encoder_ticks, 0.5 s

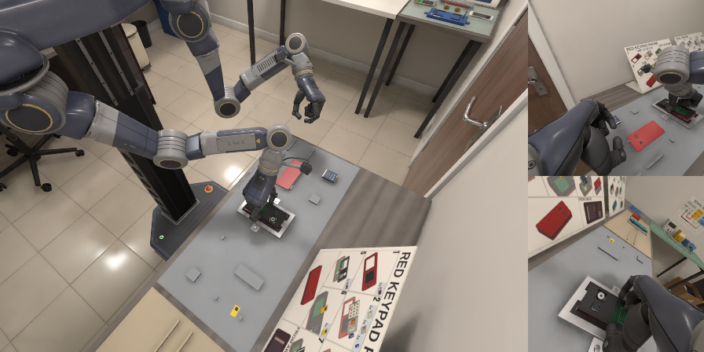R joints -54 44 22 53 -49 -112 121, 462 16 23, 9 0 -100, -1 -100 0, 30, tips 16 16 108, 16 78 108, 7 44 71, -10 40 63, -21 40 57. L joints 47 15 1 105 59 -104 -28, 411 297 137, 8 -52 -85, -96 19 -21, 6, tips 18 -32 106, 18 -62 108, 6 -43 74, -10 -40 66, -21 -39 59. Torso joints 614. Base. Camera 685 -276 736, -34 45 -82, 81 58 -2
1429,2548,2293,2656,1489,770,3423,30,16,16,108,16,78,108,7,44,71,-10,40,63,-21,40,57,2579,2219,2061,3243,2718,861,1734,6,18,-32,106,18,-62,108,6,-43,74,-10,-40,66,-21,-39,59,614,0,0,2048

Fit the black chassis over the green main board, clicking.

1428,2547,2294,2651,1491,775,3428,15,16,17,108,16,77,108,7,44,70,-10,41,62,-21,40,56,2579,2219,2061,3242,2718,862,1734,6,18,-32,106,18,-62,107,6,-43,75,-10,-40,66,-21,-39,59,614,0,0,2048
